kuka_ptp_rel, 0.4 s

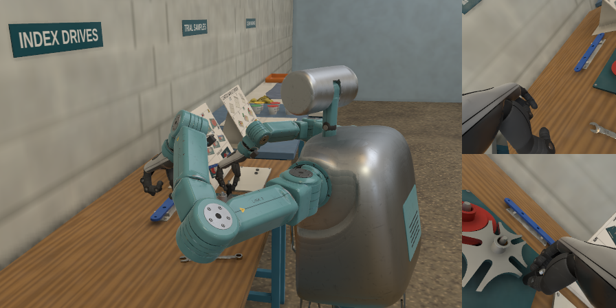R joints 94 48 -79 123 58 -76 59, 508 -140 58, 0 1 -100, 95 30 0, 12, tips 15 32 125, 24 56 126, 6 61 125. L joints 107 84 -59 132 87 -93 48, 414 341 203, -1 0 -100, -100 -3 1, 27, tips 16 -17 106, 16 -76 108, 6 -43 74. Torso joints 226. Base. Camera -273 1158 632, 49 -82 -29, -86 -50 -2

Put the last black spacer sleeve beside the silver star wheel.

R: PTP_REL {A1 0.88, A2 -0.08, A3 0.67, A4 -0.06, A5 1.26, A6 -0.75, A7 -0.31}
R: GRIP(15.6)
R: SET_thumb({thumb_x -1.2, thumb_y -10.5, thumb_z 2.1})
R: SET_index({index_x 1.1, index_y 5.9, index_z 1.3})
R: SET_middle({middle_x 0.2, middle_y 5.8, middle_z 1.4})
L: GRIP(27.6)
